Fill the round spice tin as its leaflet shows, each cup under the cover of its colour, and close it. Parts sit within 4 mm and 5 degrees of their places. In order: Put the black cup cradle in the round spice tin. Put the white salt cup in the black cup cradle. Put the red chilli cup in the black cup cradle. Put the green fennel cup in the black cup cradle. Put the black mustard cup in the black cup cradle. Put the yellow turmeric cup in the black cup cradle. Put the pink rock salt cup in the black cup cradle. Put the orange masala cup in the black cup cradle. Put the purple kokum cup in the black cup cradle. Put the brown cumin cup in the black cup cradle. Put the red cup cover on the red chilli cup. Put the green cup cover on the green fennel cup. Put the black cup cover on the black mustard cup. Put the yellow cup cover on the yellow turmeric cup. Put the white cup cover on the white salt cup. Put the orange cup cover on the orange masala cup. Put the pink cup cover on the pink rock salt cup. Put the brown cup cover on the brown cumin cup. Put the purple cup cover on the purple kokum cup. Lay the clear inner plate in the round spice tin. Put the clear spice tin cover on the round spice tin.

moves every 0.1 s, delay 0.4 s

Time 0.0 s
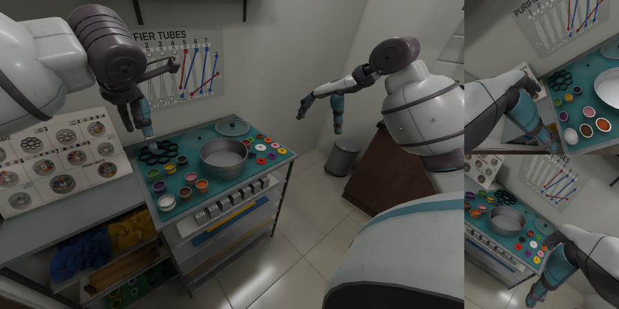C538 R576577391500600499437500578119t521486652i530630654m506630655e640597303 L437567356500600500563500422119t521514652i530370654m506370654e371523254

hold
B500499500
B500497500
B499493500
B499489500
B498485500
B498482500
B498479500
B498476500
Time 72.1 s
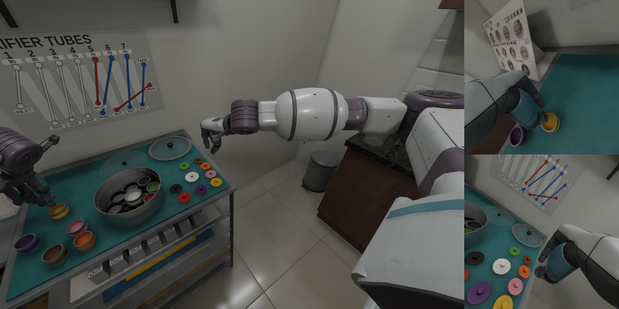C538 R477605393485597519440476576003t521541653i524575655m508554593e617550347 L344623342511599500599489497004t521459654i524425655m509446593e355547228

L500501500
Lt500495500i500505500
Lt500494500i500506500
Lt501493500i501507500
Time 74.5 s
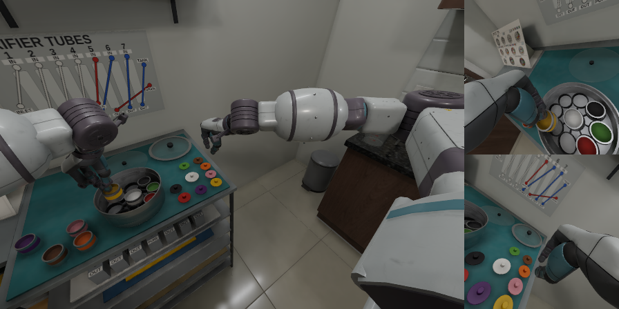C538 R477605393485597519440476576003t521541653i524575655m508554593e617550347 L403605343510599499599490490000t521452653i525433655m509445580e363538244

L500504500
L500501500
hold
hold
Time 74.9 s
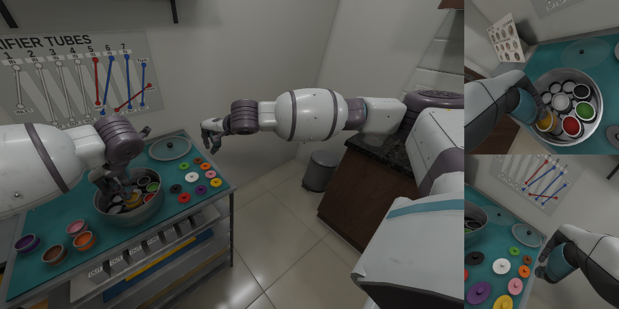C539 R477605393485597519440476576003t521541653i524575655m508554593e617550347 L412615343510599498599490489000t521452653i525433655m509444579e366543249

hold
L501507498
L502514496499500499500
L502518496
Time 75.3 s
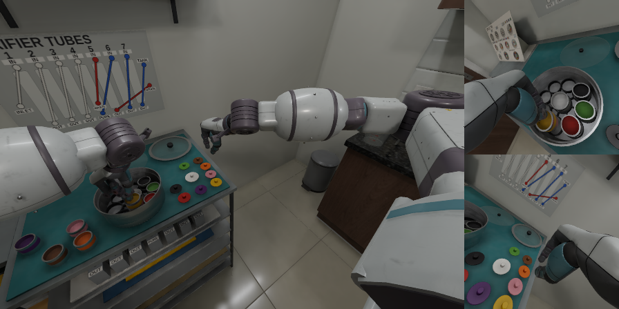C538 R477605393485597519440476576003t521541653i524575655m508554593e617550347 L412616343511599498599489489000t521452653i525433655m509444579e366544249

L500517499
L500516500
L501514500e502504502
L500511500
L499510500
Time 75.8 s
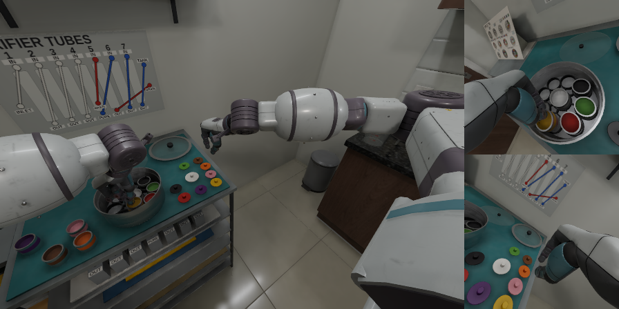C538 R477605393485597519440476576003t521541653i524575655m508554593e617550347 L413621342511599497599488489000t521452653i525433655m509444579e366547249

L499508499
hold
hold
hold
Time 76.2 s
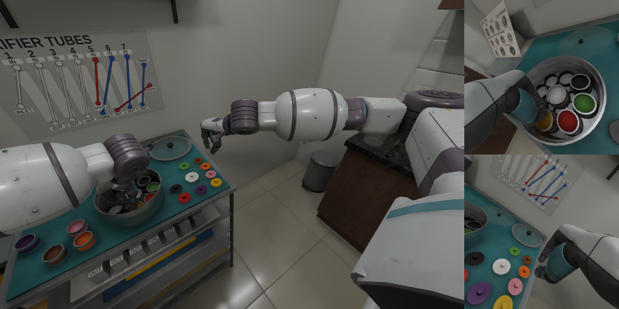C538 R477605393485597519440476576003t521541653i524575655m508554593e617550347 L413627342511599497599488489000t521452653i525433655m509444579e367550249

Lt502492498i501508497
Lt500497499i500503499
Lt500501500i500499500
hold
Lt500501500i500499500
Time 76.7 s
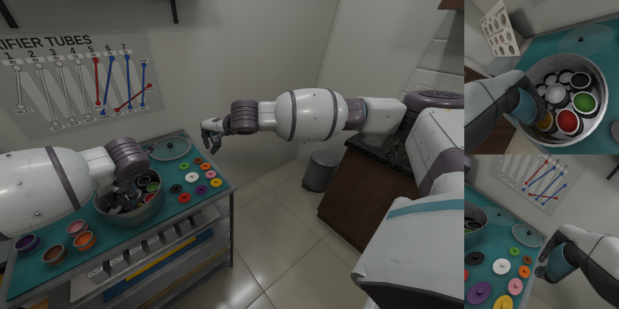C538 R477605393485597519440476576003t521541653i524575655m508554593e617550347 L413629342511599497599488489000t521452653i525433655m509444579e367551249

Li500499500
Lt500503500i500497500
Lt500507500i499493500m500501504
Lt500506500i499494500m500500507
Lt500503500m500501505
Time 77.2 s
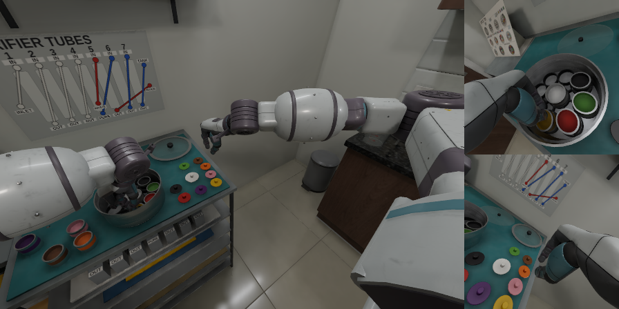C538 R477605393485597519440476576003t521541653i524575655m508554593e617550347 L413629342511599497599488489000t521453653i525432655m509444579e367551249

Lm500501508
hold
L500498500m500500506
L500486500500501500500
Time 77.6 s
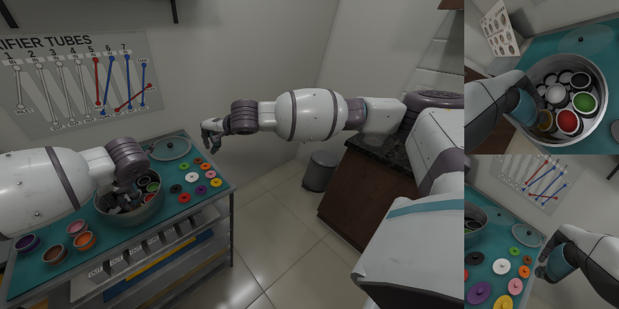C538 R477605393485597519440476576003t521541653i524575655m508554593e617550347 L413629342511599497599488489004t521459653i524425655m509445584e367551249

L498472499500502500500m500499503
L488461496500504501500e491476488
L476458492500506500500e486472478
L462467488500507500500e481477467
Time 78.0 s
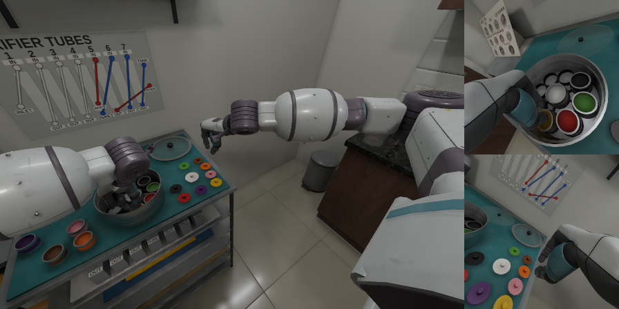C538 R477605393485597519440476576003t521541653i524575655m508554593e617550347 L413628342511599497599488489004t521459653i524425655m509446591e367551249

L453479484500507500500e478486458
L447492482500507500500e478494454
L446498482501508500500e480497453
L447507482501508500500e483501455
